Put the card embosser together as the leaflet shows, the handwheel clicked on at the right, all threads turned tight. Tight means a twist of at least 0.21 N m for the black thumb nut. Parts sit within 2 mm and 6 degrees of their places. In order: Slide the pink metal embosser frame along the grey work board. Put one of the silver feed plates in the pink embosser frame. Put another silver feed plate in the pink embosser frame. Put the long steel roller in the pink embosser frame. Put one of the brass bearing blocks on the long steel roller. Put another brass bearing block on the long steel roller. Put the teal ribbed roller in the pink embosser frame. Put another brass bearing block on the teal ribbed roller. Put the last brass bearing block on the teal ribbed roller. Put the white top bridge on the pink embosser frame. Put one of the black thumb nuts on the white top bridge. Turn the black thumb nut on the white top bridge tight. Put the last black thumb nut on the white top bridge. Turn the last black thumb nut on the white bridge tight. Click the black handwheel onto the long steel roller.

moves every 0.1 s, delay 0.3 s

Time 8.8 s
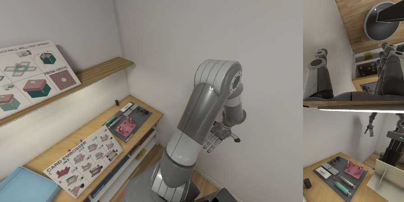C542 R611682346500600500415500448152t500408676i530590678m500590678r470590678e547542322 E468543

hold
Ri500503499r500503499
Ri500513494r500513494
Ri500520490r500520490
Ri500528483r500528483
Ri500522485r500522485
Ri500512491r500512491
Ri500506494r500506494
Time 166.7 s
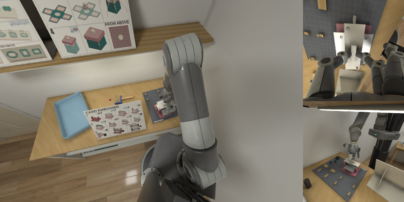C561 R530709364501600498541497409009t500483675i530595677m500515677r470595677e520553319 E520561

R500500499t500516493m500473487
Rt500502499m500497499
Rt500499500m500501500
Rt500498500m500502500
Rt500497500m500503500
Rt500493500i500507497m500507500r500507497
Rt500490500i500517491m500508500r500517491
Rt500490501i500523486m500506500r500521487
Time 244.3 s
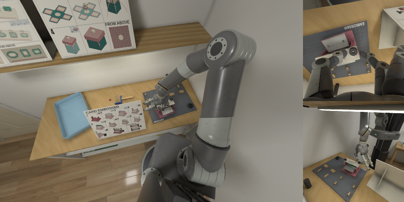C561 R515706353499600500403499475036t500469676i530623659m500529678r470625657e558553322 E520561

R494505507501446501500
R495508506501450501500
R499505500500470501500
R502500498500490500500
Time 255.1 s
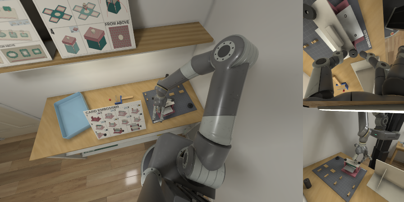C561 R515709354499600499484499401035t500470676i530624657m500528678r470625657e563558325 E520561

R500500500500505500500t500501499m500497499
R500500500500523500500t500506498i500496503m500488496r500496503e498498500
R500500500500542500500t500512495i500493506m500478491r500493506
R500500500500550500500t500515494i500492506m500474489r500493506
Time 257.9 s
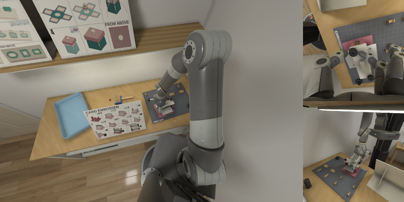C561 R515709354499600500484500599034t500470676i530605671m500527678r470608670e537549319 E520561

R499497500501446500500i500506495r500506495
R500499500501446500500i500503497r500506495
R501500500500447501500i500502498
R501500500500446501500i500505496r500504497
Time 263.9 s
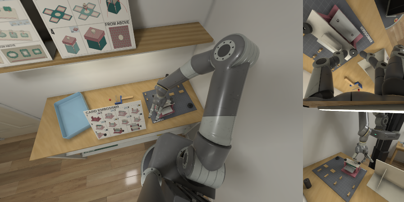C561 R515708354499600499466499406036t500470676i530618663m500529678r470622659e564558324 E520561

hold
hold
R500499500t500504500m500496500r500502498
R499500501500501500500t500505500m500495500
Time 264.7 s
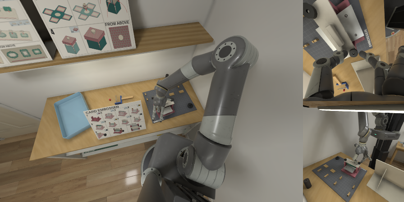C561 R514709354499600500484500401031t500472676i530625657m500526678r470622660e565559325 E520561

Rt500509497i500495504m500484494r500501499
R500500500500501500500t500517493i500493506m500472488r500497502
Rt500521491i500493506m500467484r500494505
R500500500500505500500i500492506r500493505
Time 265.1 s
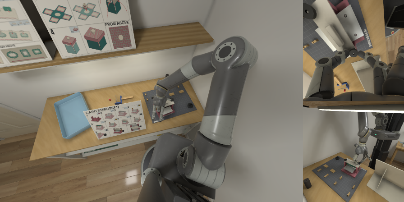C561 R514709354499600499482499402024t500476676i530625657m500523679r470621660e565559326 E520561

R500499500500522500500t500522491i500492506m500466484r500495504
R500499500500541500500i500492506r500496503
R500499500499549500500i500492505r500494504
R500499500499550500500i500492505r500497502
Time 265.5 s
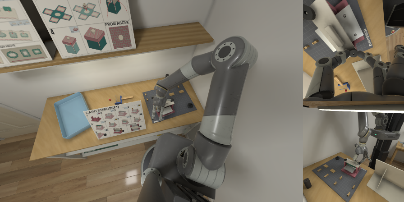C561 R514709354499600499474499404020t500478675i530615664m500521677r470612667e564559325 E520561

R500499501499543499500i500492505
R500499500499533499500i500492505r500499501
R500500500500528500500
R501500500500525500500
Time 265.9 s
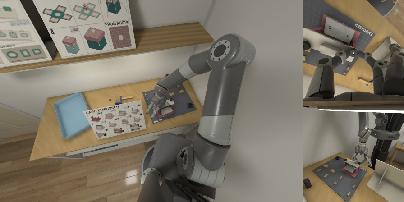C561 R514709354498600499421498439019t500478675i530607670m500521677r470607671e559556325 E520561

R500500500500516500500r500501499
hold
hold
R500500500500500500500m500468485r500497502
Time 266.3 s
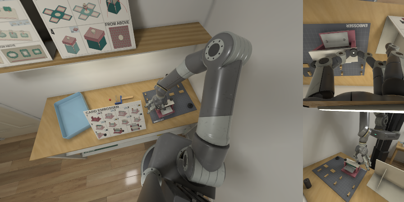C561 R514709354499600499402499480018t500478675i530600675m500520677r470607671e555554324 E520561

hold
hold
Rt500515494i500500499m500476490r500499500
Ri500501499r500502499
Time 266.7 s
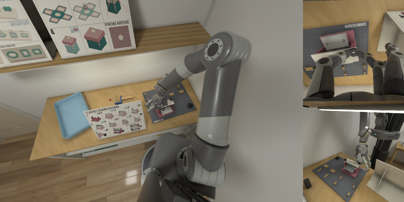C561 R514708354499600500401499485017t500479675i530599675m500520677r470607670e554554323 E520561

Rt500510496i500500499m500478490r500501499
Rt500508497i500503498m500481492r500503498
Rt500498500i500512493m500494497r500508494
Rt500487503i500517490m500510502r500512491
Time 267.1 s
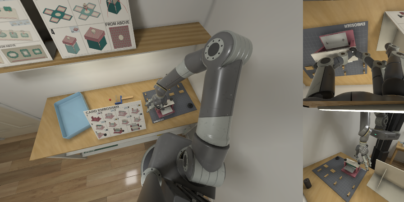C561 R513707355499600500401499485004t500486672i530599674m500514675r470606671e554553323 E520561

Rt500483504i500520487m500515503r500513490
Rt500481504i500515489m500518503r500513490
Rt500479505i500509492m500512502
Rt500481504i500504496m500504501
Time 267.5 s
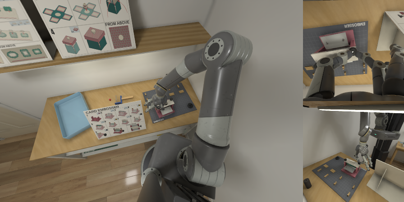C561 R513707355499600500401499485008t500485672i530612667m500516675r470614665e554553323 E520561

Rt500495501i500502498
Rt500502500i500505496m500498500
Rt500505499
Ri500503497
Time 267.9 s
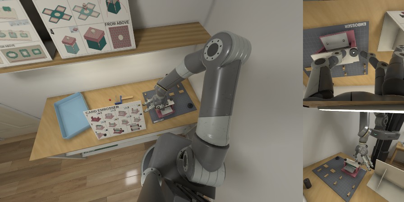C561 R514708354499600500401499485044t500463677i530621661m500530679r470625657e554554323 E520561

hold
hold
hold
hold
hold
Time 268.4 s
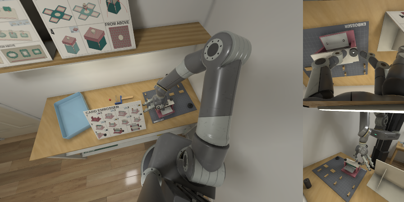C561 R514708354499600500401499485038t500468676i530625657m500529678r470625657e554554323 E520561

R500500501
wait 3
R500501499t500508500m500494500
R500501499500501500500t500511500
R500501500t500505500m500494500
R500500500500501500500t500505500m500494500
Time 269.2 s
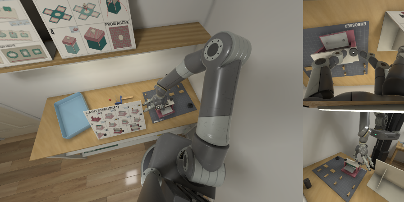C561 R514708355499600500401499485038t500468676i530625657m500529678r470625657e554554323 E520561

R500500500t500502499i500499501m500495498
R500500500500501500500t500510496i500495504m500484493r500497503
Rt500518492i500493506m500472487r500493506
R500500500500501500500t500522491i500492506m500468485r500492507
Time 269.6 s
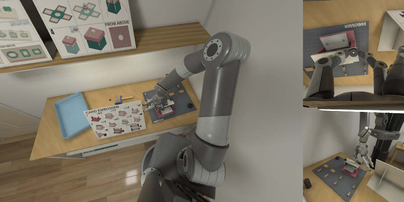C561 R514709354499600500401499487024t500475676i530625657m500523679r470625657e554554324 E520561

Ri500492506r500492506
R500499500500502500500i500492506m500468485r500492506
R500499500500508500500i500492505r500492506
R500499500500516500500i500492505r500492505
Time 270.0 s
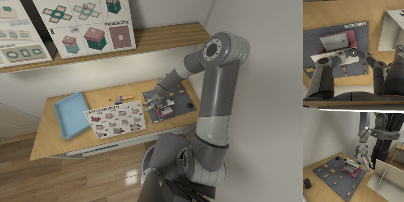C561 R514709354499600500401499488019t500478675i530617663m500520677r470619662e553554324 E520561

R500499500499522500500i500492505r500492505
R500499500499526500500i500492505r500495503
R500499500500527500500i500492505r500494503
R500499500500525500500i500491504
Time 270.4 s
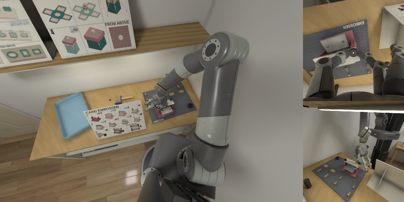C561 R514709354499600500400499500019t500478675i530609669m500520677r470610669e552554323 E520561

R500499500500516500500i500494503r500495503
Ri500495502r500495502
hold
hold
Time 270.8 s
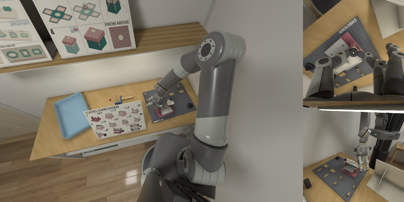C561 R514709354499600499408499538019t500478675i530599674m500520677r470602673e549553323 E520561

Rt500511496i500501500m500483494r500501500
Rt500499500m500499500r500503499
Rt500498500m500501500
Rt500498500m500502500
Rt500497500m500503500
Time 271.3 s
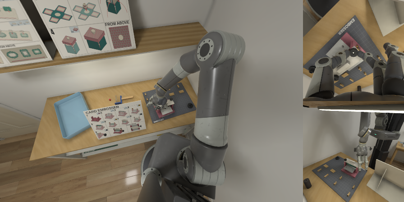C561 R514709354499600499409499542020t500477675i530595676m500521678r470598675e548552322 E520561

Rt500495500i500508496m500505500r500507496
Rt500494500i500516491m500505500r500516490
Rt500496500i500517490m500504500r500516490
Ri500516489r500516489
Ri500513490r500511491
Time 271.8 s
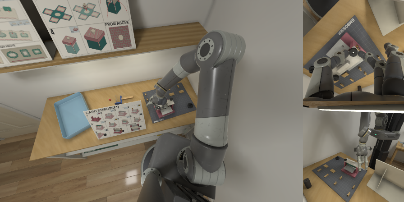C561 R514709355499600499410499543028t500473675i530597675m500525678r470601674e548552322 E520561

Ri500510492r500508494
Ri500507494
Rr500504496
hold
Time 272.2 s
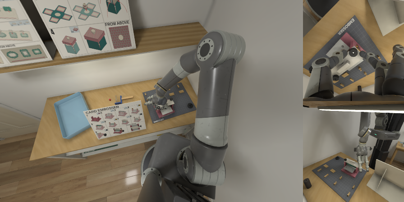C561 R514709354499600499410499543036t500469675i530619662m500529678r470621660e548552322 E520561

Ri500501499
R500497500
R500491500
R500486500
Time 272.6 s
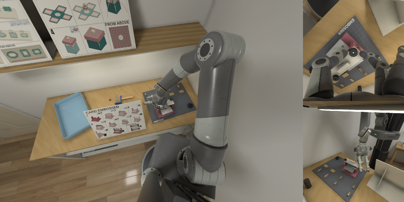C561 R514709354499600499410499543036t500469675i530624657m500529678r470624657e548552322 E520561

R500485500
R500489499
R500495500
hold
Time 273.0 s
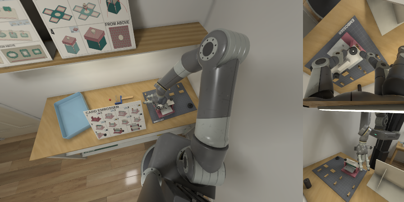C561 R514705355499600500410499543036t500469675i530624657m500529678r470625657e549550320 E520561

hold
hold
R511498502498498501500
R524496506495495502500
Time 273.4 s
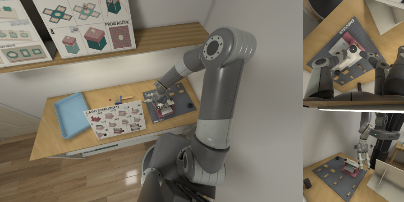C561 R514702354499600499410499543036t500469675i530624657m500529678r470625657e550548319 E520561

R538495510492492503500
R547494512491489504500
R552493513489488504500
R554492513488487503500
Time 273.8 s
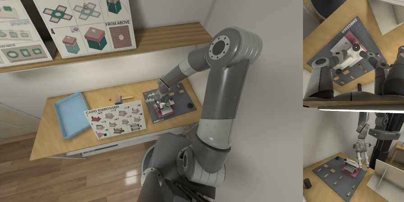C561 R521701356497600494407500538036t500469675i530624657m500529678r470625657e562550319 E520561

R555493514488487502500
R555495514488487501500
R556497514488487501500
R555500514487487500500
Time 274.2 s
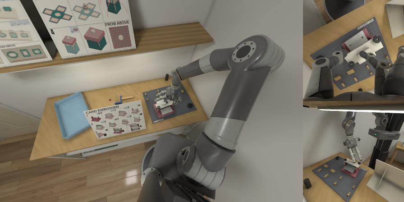C561 R541698361494598480402499522036t500469675i530624657m500529678r470625657e577556319 E520561

R553505513487487499500
R548510513488486498500
R541521511488486497500
R534533509488486496500
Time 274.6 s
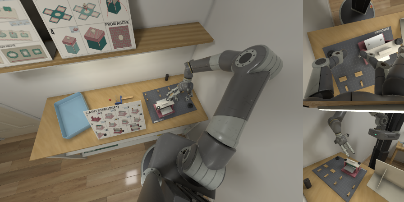C561 R568697367498591459400498500036t500469675i530624657m500529678r470625657e585569324 E520561

R527544508488486496500
R521549507489487495500
R516546505491488495500
R512538504494490496500
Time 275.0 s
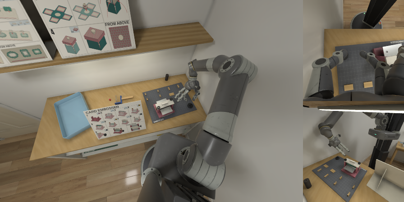C561 R586707371510582444402498479036t500469675i530624657m500529678r470625657e581590335 E520561

R508525502497494497500
R504515501498497498500
R501507501500498498500
hold
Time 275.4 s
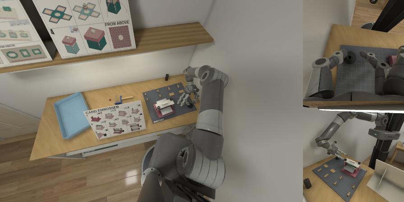C561 R593724372521574437406498466036t500469675i530624657m500529678r470625657e575608341 E520561

hold
R500500500
hold
hold
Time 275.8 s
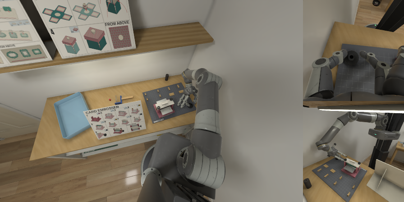C561 R594728373525573436407500464036t500469675i530624657m500529678r470625657e573613342 E520561

R501504502
R502509504t500503500i500499501m500494499r500498502
R502511505500499501500t500501500i500501500m500499500r500500501
R502511504t500503499i500498502m500494498r500498502
R501507502500500500500t500502500i500500499m500498500r500500499
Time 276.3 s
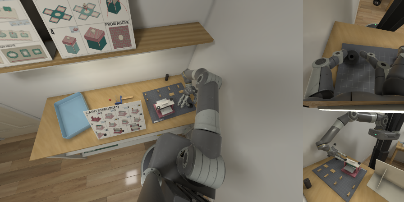C561 R594729374525573437407500463036t500469675i530624657m500529678r470625657e573615342 E520561

R500504501t500510501m500490501
Rt500510501i500503497m500491501
Rt500504500m500499500r500504496
Rt500504498i500503498m500493497r500503497
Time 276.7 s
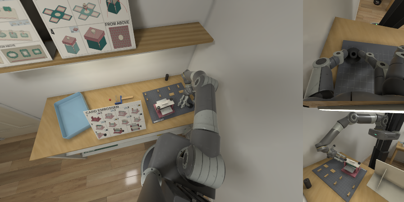C561 R595733375525573436407499463029t500471675i530622660m500524677r470622660e572620342 E520561

Rt500508496i500499501m500484493r500499500
Rt500511495i500494505m500479491r500496503
Ri500491507m500481492r500494504
Rt500512496i500491507m500480493r500496503
